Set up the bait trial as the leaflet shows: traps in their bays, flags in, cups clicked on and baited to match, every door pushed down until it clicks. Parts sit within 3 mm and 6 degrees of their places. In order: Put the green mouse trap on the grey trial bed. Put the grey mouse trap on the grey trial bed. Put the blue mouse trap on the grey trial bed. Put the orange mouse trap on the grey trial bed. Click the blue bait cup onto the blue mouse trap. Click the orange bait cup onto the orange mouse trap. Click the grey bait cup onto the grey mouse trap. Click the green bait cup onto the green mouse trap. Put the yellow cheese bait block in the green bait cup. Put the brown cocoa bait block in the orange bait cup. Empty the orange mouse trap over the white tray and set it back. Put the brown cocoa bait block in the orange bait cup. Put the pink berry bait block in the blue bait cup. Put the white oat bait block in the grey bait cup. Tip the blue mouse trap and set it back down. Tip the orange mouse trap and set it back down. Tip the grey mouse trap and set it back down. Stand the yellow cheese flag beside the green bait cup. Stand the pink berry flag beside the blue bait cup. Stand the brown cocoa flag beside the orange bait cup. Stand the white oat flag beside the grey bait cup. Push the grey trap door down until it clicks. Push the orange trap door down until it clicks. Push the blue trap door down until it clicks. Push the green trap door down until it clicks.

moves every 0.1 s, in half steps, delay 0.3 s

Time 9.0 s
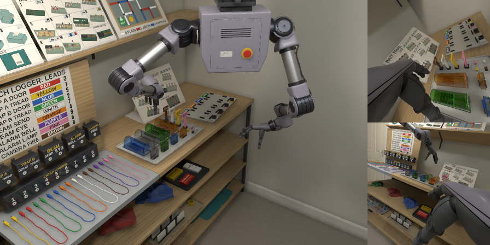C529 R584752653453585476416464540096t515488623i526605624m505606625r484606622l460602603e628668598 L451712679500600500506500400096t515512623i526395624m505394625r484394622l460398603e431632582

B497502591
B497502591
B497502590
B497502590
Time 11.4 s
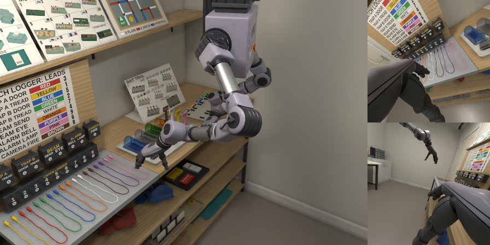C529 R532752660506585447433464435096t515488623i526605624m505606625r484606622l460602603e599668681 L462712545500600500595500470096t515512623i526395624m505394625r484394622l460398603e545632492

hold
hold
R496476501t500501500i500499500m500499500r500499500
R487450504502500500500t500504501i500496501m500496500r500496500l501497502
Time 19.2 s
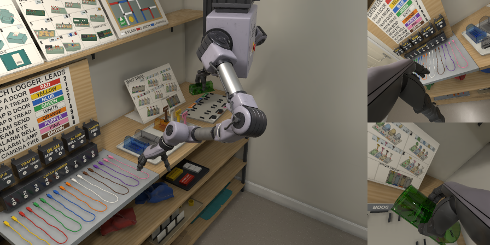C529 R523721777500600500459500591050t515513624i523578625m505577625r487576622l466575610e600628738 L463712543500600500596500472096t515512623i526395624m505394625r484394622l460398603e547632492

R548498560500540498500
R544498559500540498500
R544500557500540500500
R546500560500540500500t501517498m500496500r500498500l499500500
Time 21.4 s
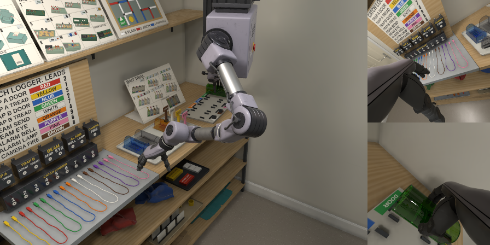C529 R552744815501600500546499589050t515513624i523578625m505577625r487577622l466575609e576656730 L463712543500600500596500472096t515512623i526395624m505394625r484394622l460398603e548632492

R502522502
R500518502
R498512500
R500508500
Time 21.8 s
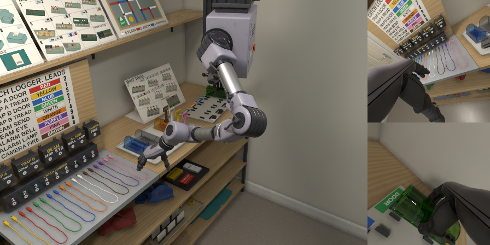C529 R553748816500600500545500589050t515513624i523578625m505577625r487577622l466575609e572658728 L463712543500600500596500472096t515512623i526395624m505394625r484394622l460398603e548632492

hold
hold
R500498500
hold
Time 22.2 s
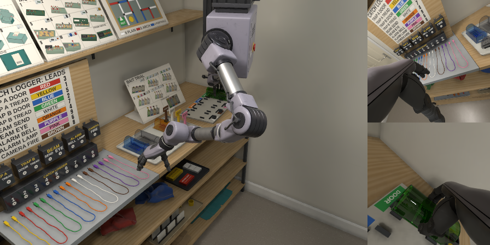C529 R553751816500600500545500589050t515513624i523578625m505577625r487577622l466575609e568660728 L463712543500600500596500472096t515512623i526395624m505394625r484394622l460398603e548632492

hold
R500502500t501513499i500494500m500496499r500498500l499500500
Rt500504500i500498500m500499500r500499500
Rt500499500i500501500m500501500r500501500
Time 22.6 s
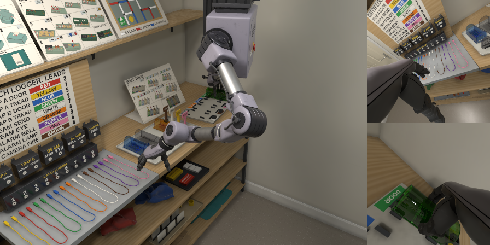C529 R553751816500600500545500589050t515513624i523578625m505577625r487577622l466575609e568660728 L463712543500600500596500472096t515512623i526395624m505394625r484394622l460398603e548632492

R500494502l500501500
R500484502i500501500m500501500r500501500
R500470502t500499500i500501500m500501500r500502500l500502500
R500456500t500497500i500503500m500503500r500503500l499504500
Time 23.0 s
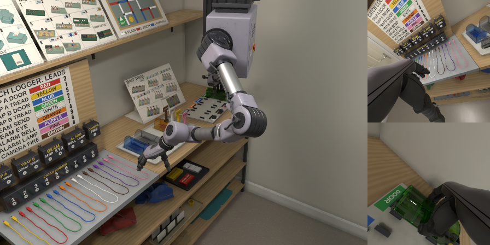C529 R553751816500600500545500589053t515511624i523579625m505579626r486578622l466575609e568660728 L463712543500600500596500472096t515512623i526395624m505394625r484394622l460398603e548632492

R497446495498496500500t500493500i501506500m500508500r499509500l498509500
R480440478498482500500t500492500i501509500m500510500r499511500l498509500
R461440458498464500500t500491500i501511500m500512500r499512500l497512498
R445460438498450500500t500491500i501511500m500511500r499511500l498511497
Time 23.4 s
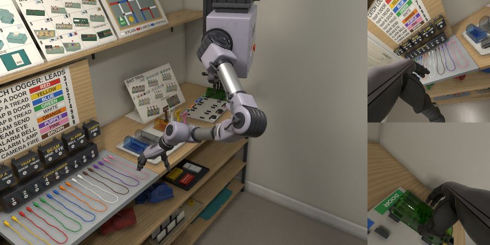C529 R553744816500600500545500589056t515509624i524581625m505581626r486580622l465579610e574657729 L463712543500600500596500472096t515512623i526395624m505394625r484394622l460398603e547632492

R435480426498442502500t500490500i501511500m500511500r499511500l498511496
R431492424498438502500t500489499i501510500m500511500r499510500l498509496
R429492423498436502500t500491499m500510500r499510500l498507496
R429492425500436502500i501505499
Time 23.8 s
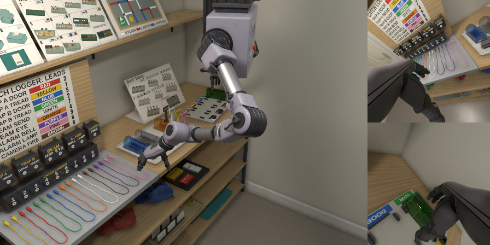C529 R544734807501600500520500598081t515498624i525594626m505595626r485595622l462594607e590646732 L463712543500600500596500472096t515512623i526395624m505394625r484394622l460398603e547632492

R433492426500440502500
R431492424498438502500
R429492425498438502500
R429492425500436502500
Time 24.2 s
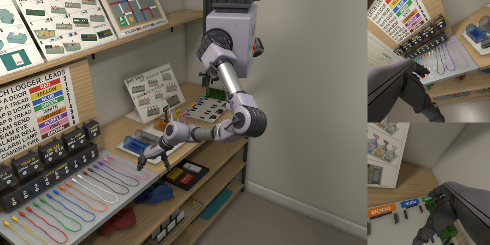C529 R530732791500600500476500597096t515488623i526604625m505606626r484606622l461599605e596643731 L463712543500600500596500472096t515512623i526395624m505394625r484394622l460398603e548632492

R429492425500438502500
R431490426500438500500
R429490425498438500500
R429490425498438500500
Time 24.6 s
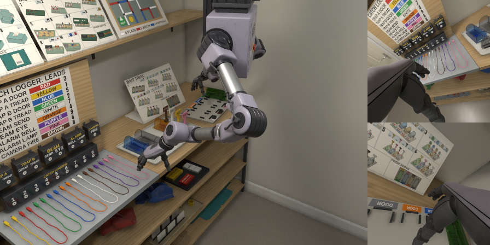C529 R516730775500600500437500578096t515488623i526605625m505606626r484607622l461599605e598644728 L463712543500600500596500472096t515512623i526395624m505394625r484394622l460398603e548632492

R429490425498438502500
R432490428500438502500
R431490426500436502500
R430490428498438500500
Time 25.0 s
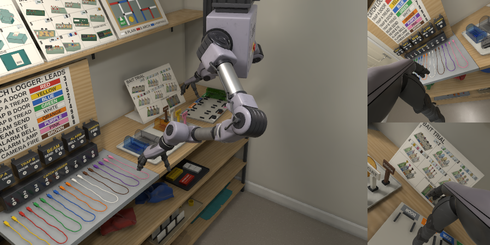C529 R501729760501600500410501544096t515488623i526605625m505606626r484607622l461599605e595650725 L463712543500600500596500472096t515512623i526395624m505394625r484394622l460398603e548632492

R430490428498440500500
R429490425498438500500
R429492423498438500500
R431492426498440500500
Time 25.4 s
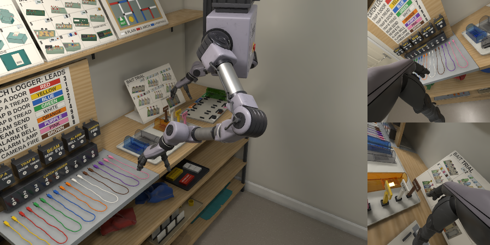C529 R487727745500600500400500501096t515488623i526605625m505606626r484607622l461599605e588657722 L463712543500600500596500472096t515512623i526395624m505394625r484394622l460398603e548632492

R429492425498438500500
R430490428500440500500
R430490428500440500500
R436498431498442500500
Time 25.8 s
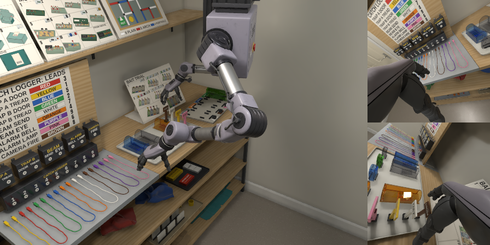C529 R473725729500600500409500458096t515488623i526605625m505606626r484607622l461599605e572668715 L463712543500600500596500472096t515512623i526395624m505394625r484394622l460398603e548632492

R441506436498448500500
R459520458500466500500
R478530475500482500500
R497524495
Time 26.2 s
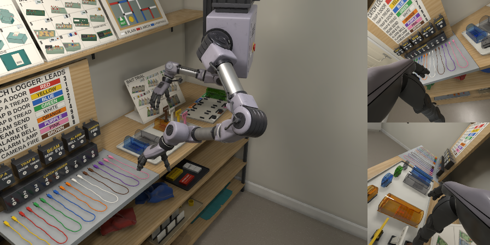C529 R459724715500600500435500424096t515488623i526605625m505606626r484607622l461599605e549675704 L463712543500600500596500472096t515512623i526395624m505394625r484394622l460398603e548632492

hold
R500500500500500500500
R500500500
hold
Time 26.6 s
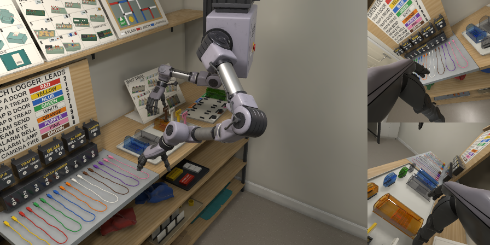C529 R455729710500600500445500417096t515488623i526605625m505606626r484607622l461600604e538676698 L463712543500600500596500472096t515512623i526395624m505394625r484394622l460398603e548632492

B500501500
B501508500
B502521500
B503537500
B503550500
B504557500
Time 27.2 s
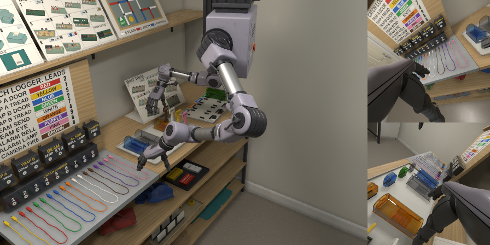C529 R455729710500600500445500417096t515488623i526605625m505606626r484607622l461600604e538675697 L463712542500600500596500472096t515512623i526395624m505394625r484394622l460398603e547632491

B504560500
B504561500
B504556500
B503546500
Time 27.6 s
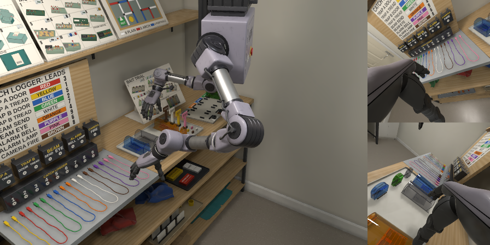C529 R449729692500600500445500417096t515488623i526605625m505606626r484607622l461600604e532675680 L457712525500600500596500472096t515512623i526395624m505394625r484394622l460398603e541632474

B502531500
B501515500
hold
hold
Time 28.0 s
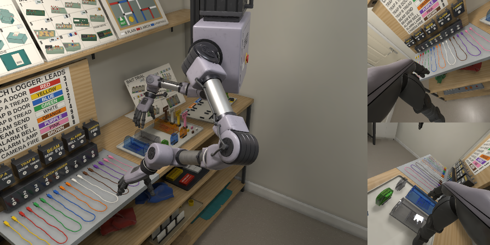C529 R440729669500600500445500417096t515488623i526605625m505606626r484607622l461600604e523676656 L448712501500600500596500472096t515512623i526395624m505394625r484394622l460398603e532632449

hold
hold
hold
hold
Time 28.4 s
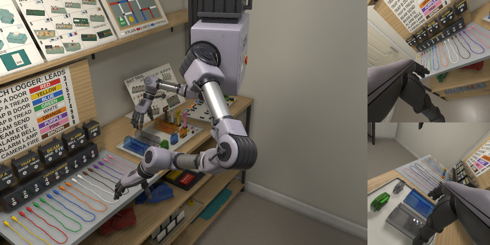C529 R440729667500600500445500417096t515488623i526605625m505606626r484607622l461600604e522676655 L448712500500600500596500472096t515512623i526395624m505394625r484394622l460398603e532632448

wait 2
R500522502t500507502i500497501m500497500r500496500l501497502
R501546504t500511502i499493501m500493500r501493500l501494503
R501572504t500513502i499490501m500490500r501490499l502492504
R501584504t500511501i499490500m500489500r501490499l502491504
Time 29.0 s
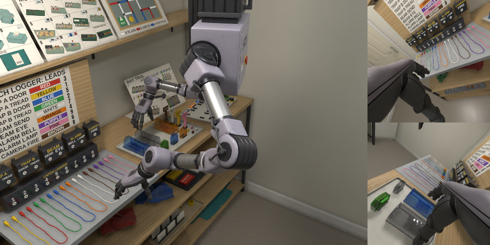C529 R439729667500600500445500417096t515488623i526605625m505606626r484606622l461601604e522676655 L448712500500600500596500472096t515512623i526395624m505394625r484394622l460398603e532632448

R500580502t500507500i499491500m500489500r501490500l501496501
R500566500i500497500m500496500r500495500l501496501
R500548500t500487498i500497500m500496500r500496500
R502530500t500497500i500498500r500498500
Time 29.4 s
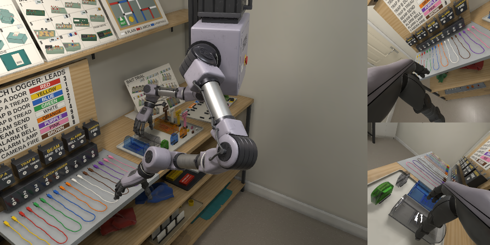C529 R440744668500600499445500417076t515503627i525593626m505595626r485594621l463591608e519675654 L448712500500600500596500472096t515512623i526395624m505394625r484394622l460398603e532632448

R500516498t500506501i500494500m500496500r500498500l500499501
Rt500517501i499492500m500495500
Rt500516500i499493500m500496499
Rt501511499i500494499m500497499
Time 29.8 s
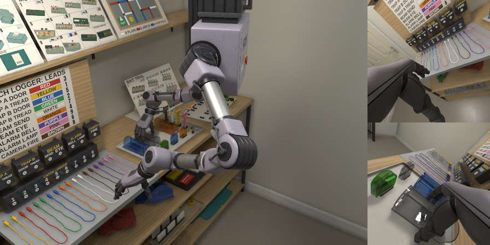C529 R440753668500600500445500417076t515498625i524589626m505589626r485589622l463589609e514674653 L448712500500600500596500472096t515512623i526395624m505394625r484394622l460398603e532632448

Rt500494499i501506500m500503500
R500500500t500490499
Rt500495499i500501500m500499500r500499500
Rt500496499i499492500m500494500r500496500l501496500
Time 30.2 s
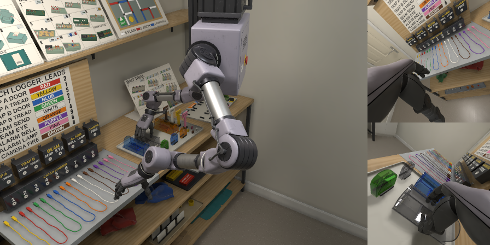C529 R440753668500600500445500417055t515513625i524582625m505585625r485589622l463588609e514674653 L448712500500600500596500472096t515512623i526395624m505394625r484394622l460398603e532632448

Ri499490500m500490500r501492500l501493500
Rt500501500i499494500m500493500r501491500l502492500
Rt500509500i500500499m500501500
Rt500516499i500499499m500502499
